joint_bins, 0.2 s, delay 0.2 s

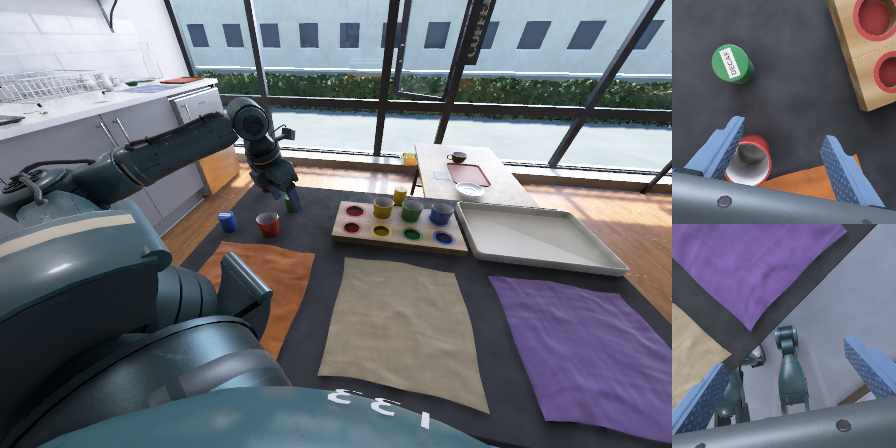R joints 113 49 -85 117 114 -103 72, 358 -179 980, 0 0 -100, 0 -100 0, 110. L joints 119 101 -105 116 87 -90 16, 357 474 876, 26 0 -97, 0 -100 0, 74. Torso joints 252. Base. Head 43 39. Camera 92 58 1191, 57 53 -63, 68 -73 0

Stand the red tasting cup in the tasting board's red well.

128 128 128 128 128 128 128 255 126 137 130 129 126 128 120 171 128 128 128 128 128 128
